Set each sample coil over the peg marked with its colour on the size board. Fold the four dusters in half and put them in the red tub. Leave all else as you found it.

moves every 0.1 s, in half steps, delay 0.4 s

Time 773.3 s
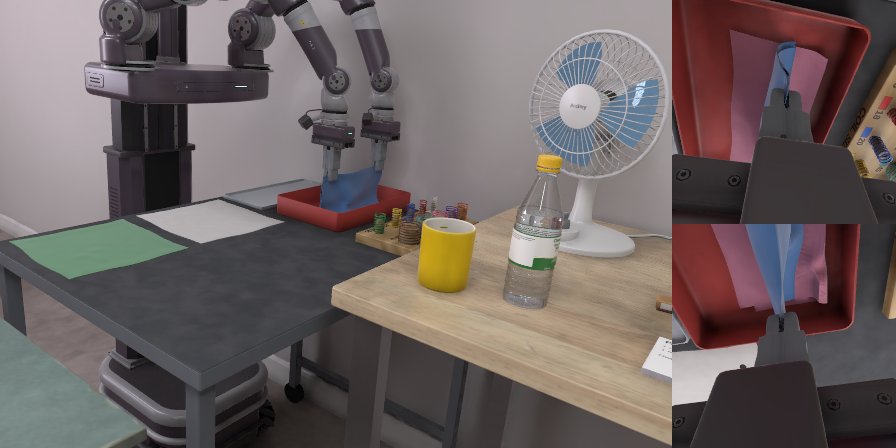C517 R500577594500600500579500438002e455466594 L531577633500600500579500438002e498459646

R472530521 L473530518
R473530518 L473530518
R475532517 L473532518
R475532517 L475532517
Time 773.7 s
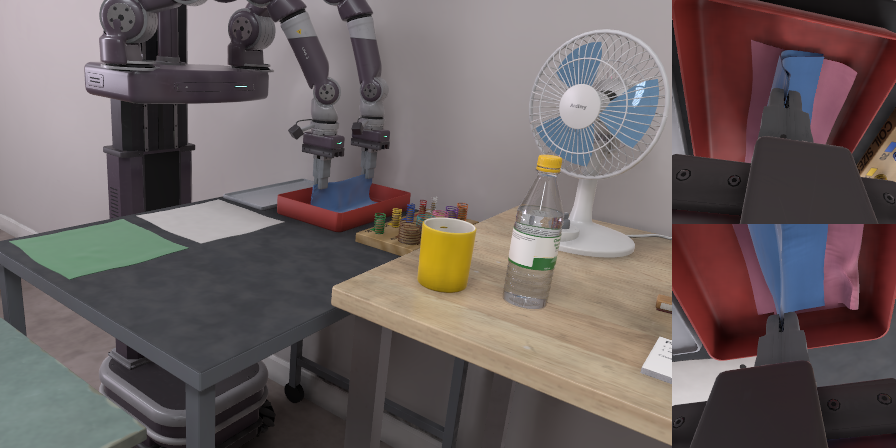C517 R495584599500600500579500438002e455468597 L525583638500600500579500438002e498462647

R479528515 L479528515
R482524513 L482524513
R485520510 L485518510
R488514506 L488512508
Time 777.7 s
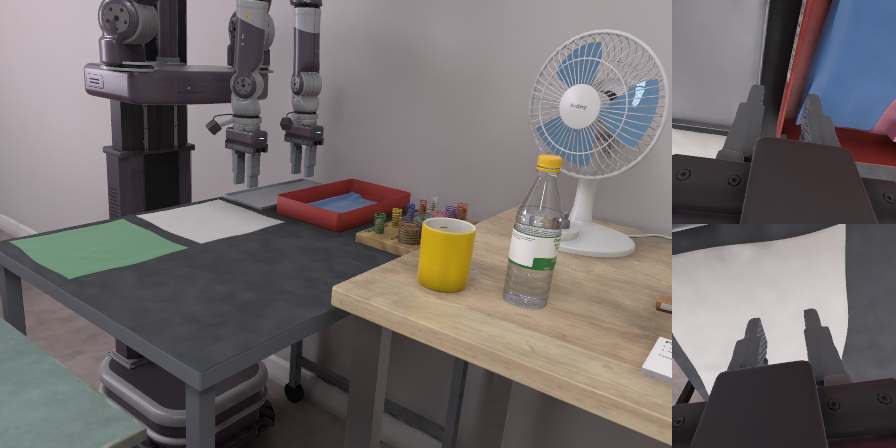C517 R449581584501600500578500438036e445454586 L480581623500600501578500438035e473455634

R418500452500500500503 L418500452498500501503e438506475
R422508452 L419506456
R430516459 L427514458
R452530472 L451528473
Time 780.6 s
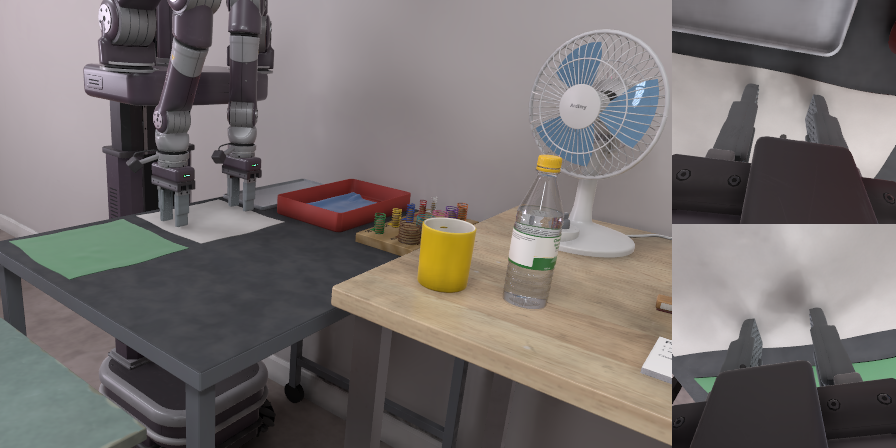C517 R414600563500600500578500437045e430477547 L446600602500600500577500436044e445474614

hold
R499502503500502500495 L499502503500500500495
hold
hold
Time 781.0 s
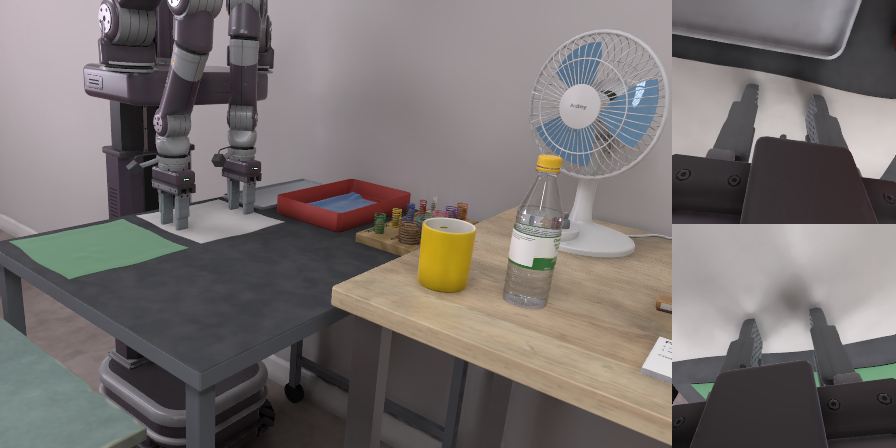C517 R414602563500600500578500437045e431478547 L446602602500600500577500436044e445476614

R501502502500500500497 L501502502498500501497
Re499504498 Le501506515
hold
hold
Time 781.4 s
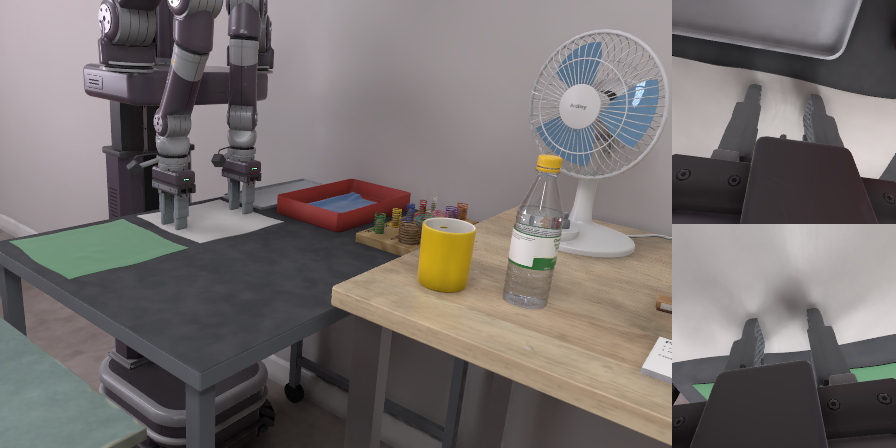C517 R414602563500600500577500437040e431478547 L446602602500600501577500436040e445476614

hold
R501502502502500499495 L501502502500500500496
hold
L501502502500500500497
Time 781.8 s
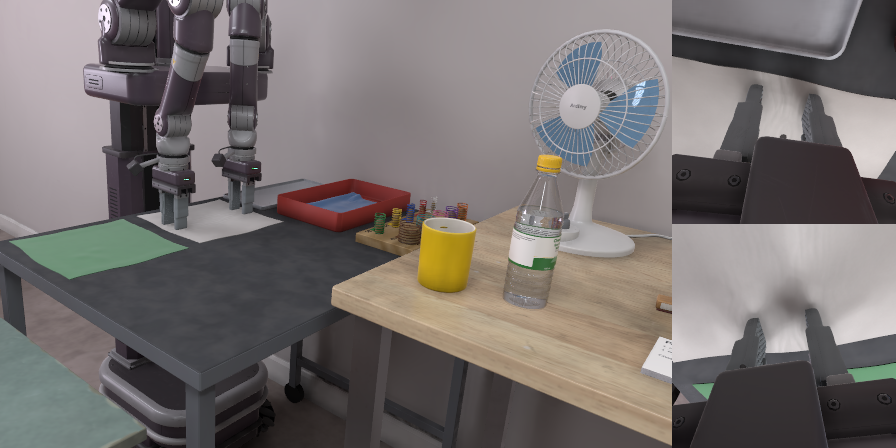C517 R414602563499600500577500437038e431478547 L446602602500600500577500436037e445476616

hold
hold
hold
hold
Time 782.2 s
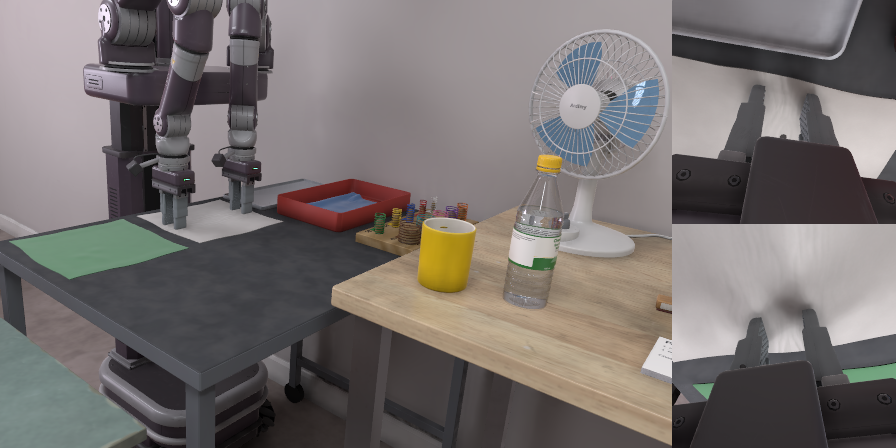C517 R414602563500600500577500437033e431478547 L446602602500600500577500436032e445476616

hold
R501502502500498500494 L499502503500500500496
hold
R501502502500500500500
L501502502
hold
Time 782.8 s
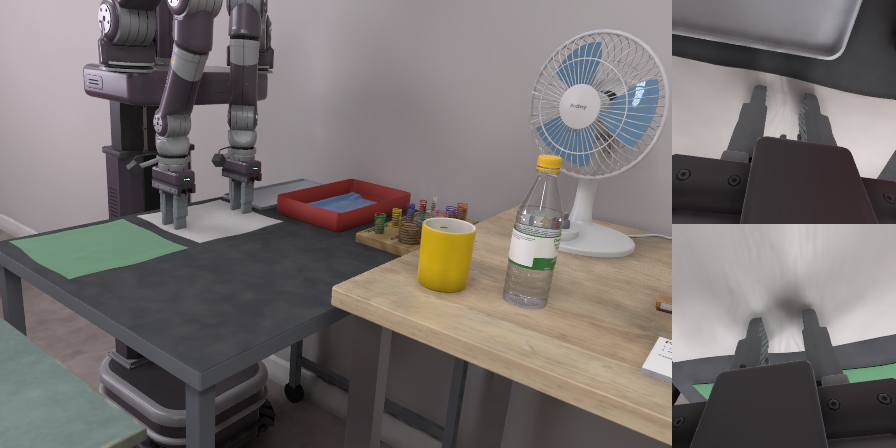C517 R414602563500600500577500437033e431478547 L446602602500600501577500436030e445476616

hold
hold
R499502503500500500493 L501502502498500501494
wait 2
R500502500 L499502503500500500497
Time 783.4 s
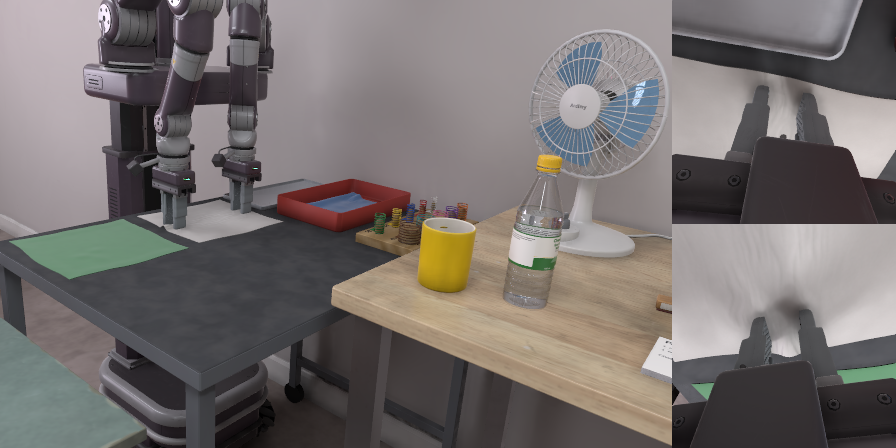C517 R414602563499600500578500437028e431478547 L446602603500600501577501436027e445476615

R500502500500500500494 L501502502500500500493
L500502500
hold
hold
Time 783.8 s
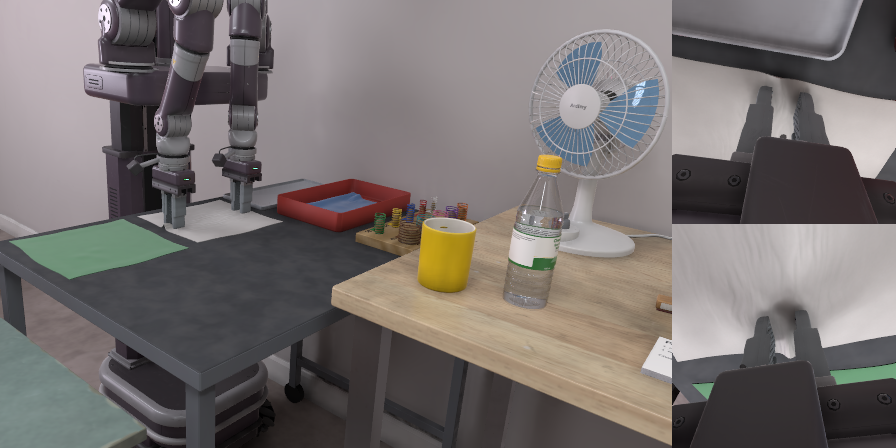C517 R414602563499600500578500437021e431478547 L446602603500600500577500437020e445476616

hold
hold
R501502502500500500492 L500502500499500498492
R501502502500500500492 L500502500499500498492
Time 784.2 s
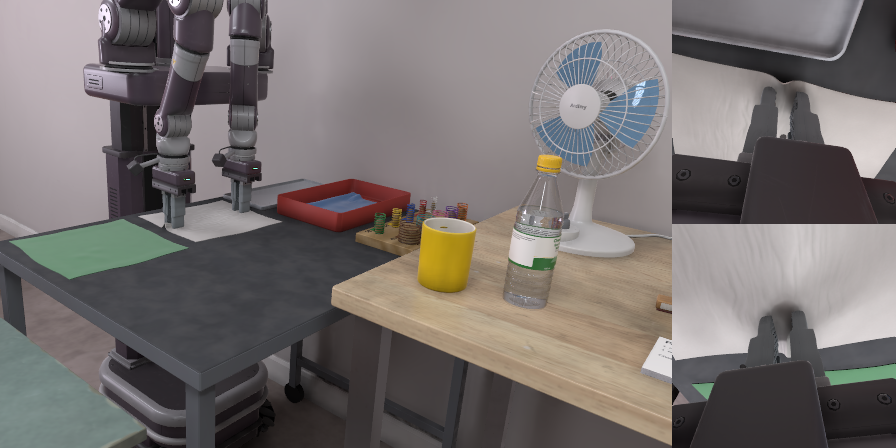C517 R414602563499600500578500437015e431478547 L446602603500600501577501437016e445476616

R500502500500500500492 L501502502500500500495
R500502500 L502502504500500500495
hold
hold
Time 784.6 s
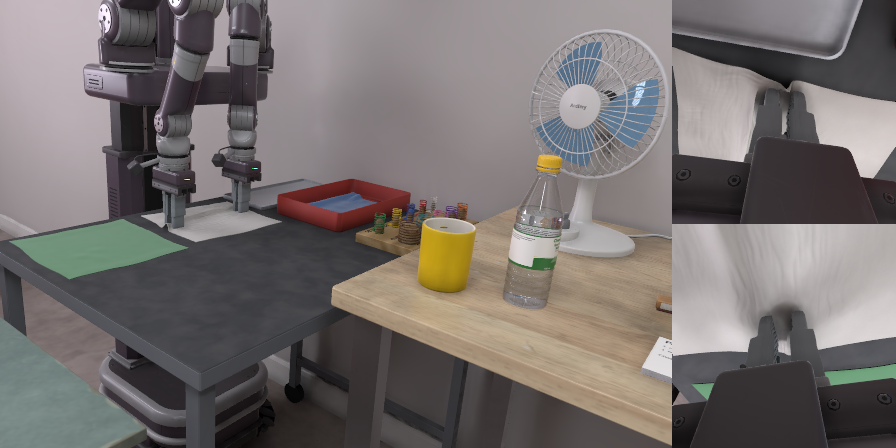C517 R414602563499600500578501437008e431478548 L446602602500600500577500437009e445476616

hold
hold
hold
hold
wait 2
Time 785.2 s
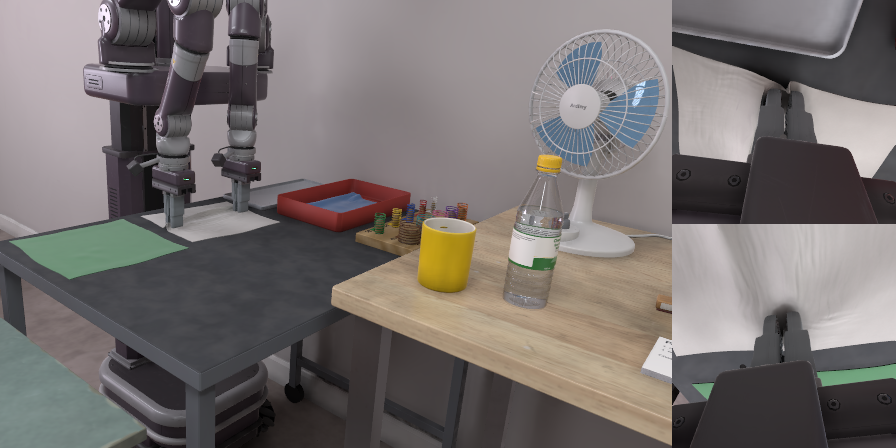C517 R414602563499600500578501437008e431478547 L446602602500600500577500437007e445476615

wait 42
R500494500 L502496504
R500486500 L502488504
R500476500500500500495 L504478503
R503466501 L503466501
R503458501 L503456501
R503450501 L503450501
R503446501 L503446501
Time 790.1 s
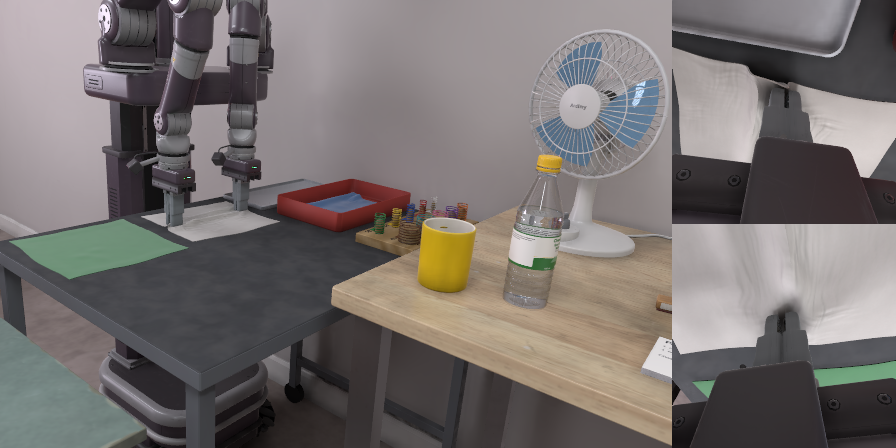C517 R414601563499600500578501437005e431477548 L446601602500600500577500437002e445475616

R502446499 L504446498
R505446497 L505446497
R509448495 L510448497
R512448494 L514448493
